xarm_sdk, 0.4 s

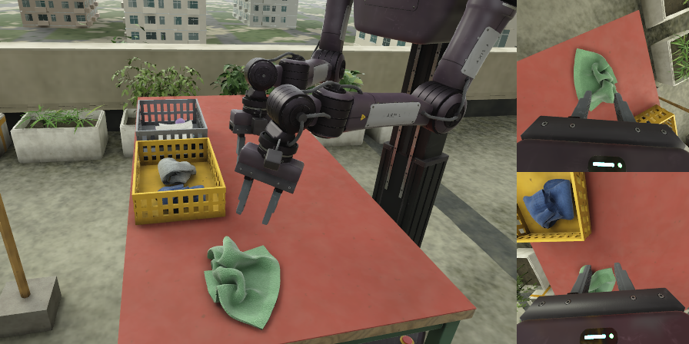R 461 -41 976, 13 9 -99, -96 26 -10, 41. L 572 166 986, 24 -7 -97, 68 -70 22, 42. Base. Camera 897 682 1391, -48 -75 -47, -86 51 5
right.set_servo_cartesian([461.2, -41.4, 976.0, -174.0, 7.1, -104.2])
right.set_gripper_position(321)
left.set_servo_cartesian([572.3, 165.6, 985.5, 167.0, -7.0, 45.6])
left.set_gripper_position(321)
base.move(0.0, 0.0, 0.0)

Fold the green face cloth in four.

right.set_servo_cartesian([460.6, -42.0, 976.4, -174.0, 7.2, -104.2])
left.set_servo_cartesian([571.4, 164.8, 986.1, 167.1, -7.1, 45.6])
base.move(16.7, 64.5, 1.4)
